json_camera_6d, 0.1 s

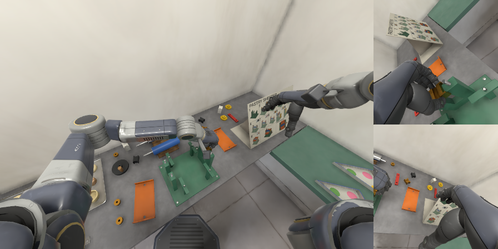R 299 -15 417, 0 67 74, -17 -73 66, 96, tips 15 -12 123, 21 106 124, 4 106 125, -13 107 122, -28 104 102. L 101 115 608, -3 62 78, -90 32 -29, 22, tips 17 -27 125, 21 -65 125, 3 -64 125, -12 -77 122, -27 -79 109. Base. Head 0 48. Camera 1529, 0 -67 -75
{"right": {"position": [0.299, -0.015, 0.417], "rotation": [-0.985, 0.127, -0.117, -0.172, -0.731, 0.660], "gripper": 0.096, "thumb": [0.015, -0.012, 0.123], "index": [0.021, 0.106, 0.124], "middle": [0.004, 0.106, 0.125], "ring": [-0.013, 0.107, 0.122], "little": [-0.028, 0.104, 0.102]}, "left": {"position": [0.101, 0.115, 0.608], "rotation": [0.429, 0.714, -0.554, -0.903, 0.320, -0.286], "gripper": 0.022, "thumb": [0.017, -0.027, 0.125], "index": [0.021, -0.065, 0.125], "middle": [0.003, -0.064, 0.125], "ring": [-0.012, -0.077, 0.122], "little": [-0.027, -0.079, 0.109]}, "base": [0.000, 0.000, 0.000], "head": [0.002, 0.839]}

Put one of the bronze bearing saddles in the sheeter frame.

{"right": {"position": [0.299, -0.016, 0.417], "rotation": [-0.985, 0.127, -0.117, -0.172, -0.731, 0.660], "gripper": 0.096, "thumb": [0.015, -0.012, 0.123], "index": [0.021, 0.106, 0.124], "middle": [0.004, 0.106, 0.125], "ring": [-0.013, 0.107, 0.122], "little": [-0.028, 0.104, 0.102]}, "left": {"position": [0.101, 0.131, 0.627], "rotation": [0.429, 0.714, -0.553, -0.903, 0.321, -0.286], "gripper": 0.008, "thumb": [0.018, -0.049, 0.117], "index": [0.020, -0.053, 0.121], "middle": [0.004, -0.055, 0.122], "ring": [-0.012, -0.078, 0.122], "little": [-0.027, -0.079, 0.109]}, "base": [0.000, 0.000, 0.000], "head": [0.002, 0.839]}
